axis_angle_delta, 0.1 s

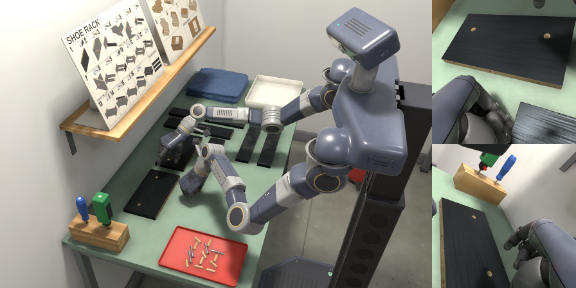R 677 -38 87, 18 29 -94, 50 80 34, 47, tips 15 4 124, 15 89 125, 6 44 75, -10 40 66, -21 39 60. L 556 10 15, 0 -34 -94, -70 -67 24, 0, tips 21 -44 80, 17 -47 124, 6 -44 74, -10 -40 66, -22 -39 60. Base. Camera 131 1002 1093, 24 -75 -62, -95 -31 0

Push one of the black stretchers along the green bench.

right position: 0.0 0.0 0.0; gripper: 4.8; thumb: 0.0 0.0 0.0; index: 0.0 0.0 0.0; middle: 0.0 0.0 0.0; ring: 0.0 0.0 0.1; little: 0.1 0.0 0.0
left position: 0.0 -1.2 0.0; rotation: -0.99 -0.14 0.04 0.2; thumb: 0.0 0.0 0.0; index: 0.0 0.0 0.0; middle: 0.0 0.0 0.0; ring: 0.0 0.0 0.1; little: 0.0 0.1 0.0
base: 0.0 0.0 0.0
